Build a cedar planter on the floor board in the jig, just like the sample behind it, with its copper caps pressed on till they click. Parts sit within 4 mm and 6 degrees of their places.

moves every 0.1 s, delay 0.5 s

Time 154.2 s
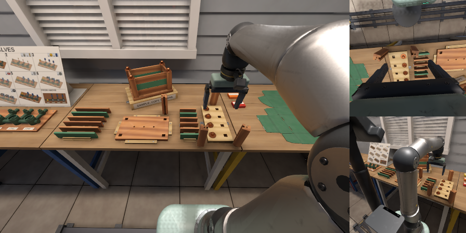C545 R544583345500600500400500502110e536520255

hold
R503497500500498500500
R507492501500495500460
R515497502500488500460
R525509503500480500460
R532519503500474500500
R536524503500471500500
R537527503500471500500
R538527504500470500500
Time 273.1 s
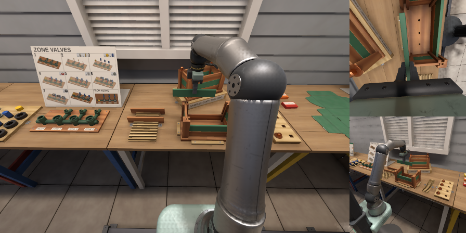C545 R534600395500600500497500400010e542534305

R500510501
hold
hold
hold
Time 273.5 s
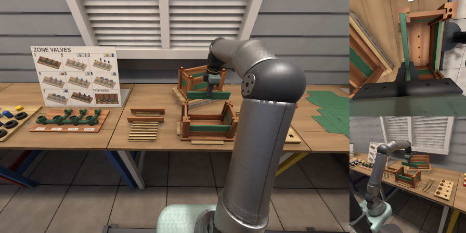C545 R547604394500600500497500400010e546534304

hold
R501501499500499501500
R501503499
R501508499
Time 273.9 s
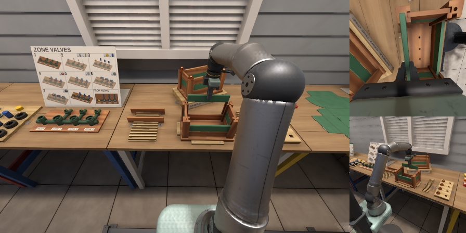C545 R547608394500600500497500400010e547534305

R500512500
R500509500
hold
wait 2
R500511500
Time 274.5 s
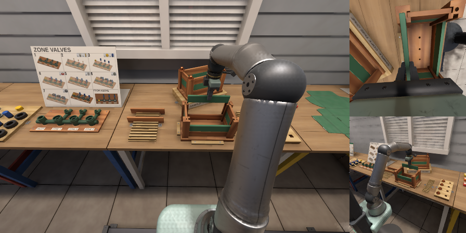C545 R547610394499600500498500400010e547535305

R500525500
R500537500
R500542500
R500535500
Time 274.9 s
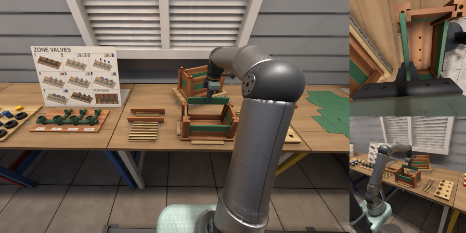C545 R547612394499600500498500400010e547535305

R500523500
R500512500
R500506500500500500520
hold
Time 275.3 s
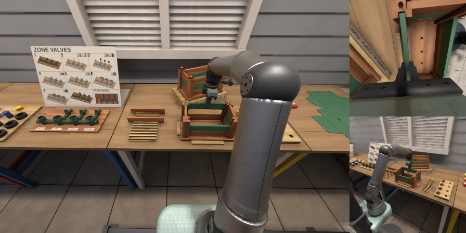C545 R547624394499600500498500400010e548536308

hold
hold
R500498500
R499487500
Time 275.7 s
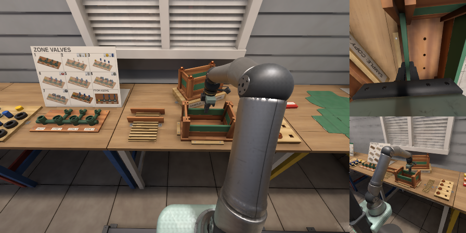C545 R547633394499600500498500400011e548539311

R495474500
R484461500
R470457499
R455464499
R443477499
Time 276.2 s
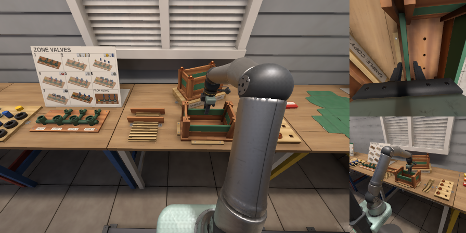C545 R548633394499600500498500400030e548539311

R437489499
R435498498
R435505498
R436509499
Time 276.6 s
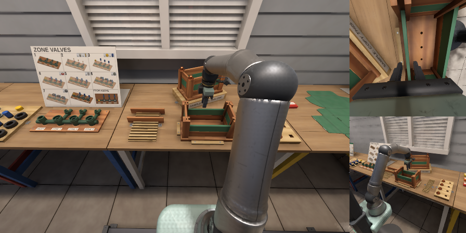C545 R540618394499600500498500400030e545535307

R436510499
R436512499
R436516498
R439521498
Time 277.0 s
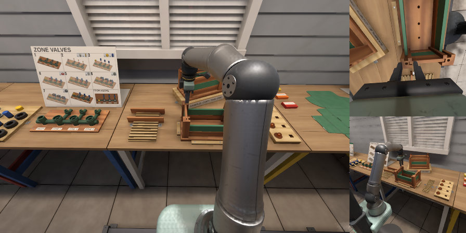C545 R514612394499600500498500400030e536536308

R444530499
R451539499
R464548500
R478550500501500500500
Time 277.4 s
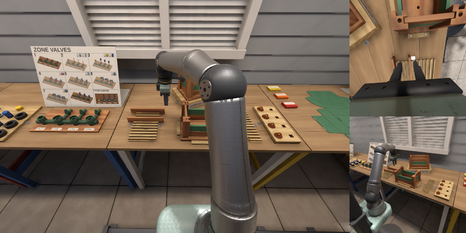C545 R485616393500600500498500400030e525541314

R491541500
R498527499500500500500
R501513500
R500506500
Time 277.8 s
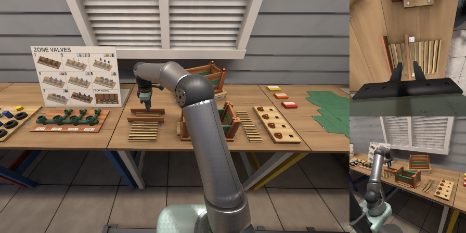C545 R459632393500600500498500400030e509553322

hold
hold
hold
R500500500500500500470
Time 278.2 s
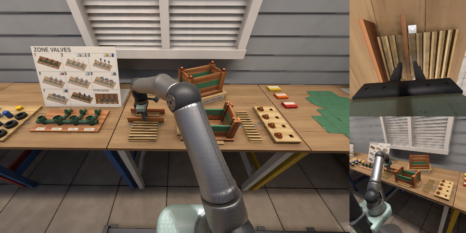C545 R455647393500600500497500400030e506558325

hold
hold
hold
R500498500
R501488500
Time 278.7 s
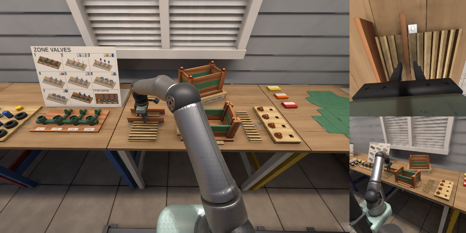C545 R455648393500600500498500400030e506558325

R502474500
R506459498
R511448496
R521445493
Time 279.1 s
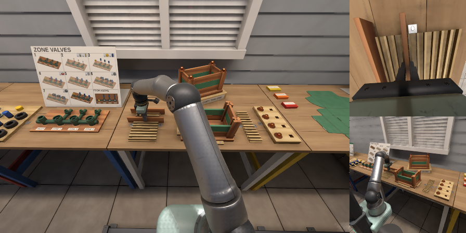C545 R455648393500600500498500400010e506558325

R530448490
R540455487
R547462485
R552470483
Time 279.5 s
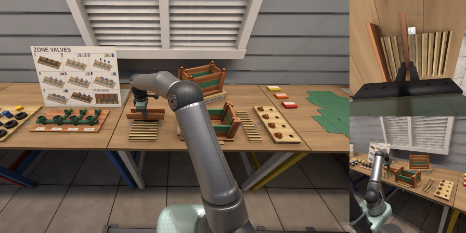C545 R456638392500600500498500400010e508554323

R554477482
R557483481
R559488481
R559491481
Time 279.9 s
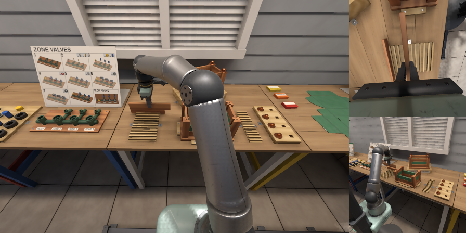C545 R469615388500600500498500400010e517542313

R559493481
R559494480
R559494480
R559494481
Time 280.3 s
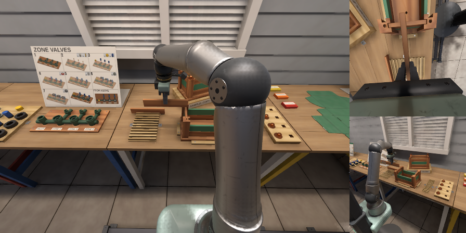C545 R492605380500600500498500400010e529531299

R557496482
R546504485
R533513489
R518519494
